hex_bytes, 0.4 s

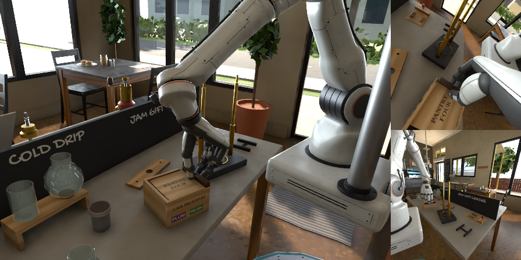R 21 444 746, -12 99 -8, 78 15 61, 13, tips 22 50 176, 33 85 177, 9 84 177, -14 61 80, -31 59 73. Base. Camera 1322, 1 38 92, 100 -4 0

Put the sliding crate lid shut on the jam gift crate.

80179E80D81F803806FF57FC7CE81280181780980680F809800800800800800800800800800
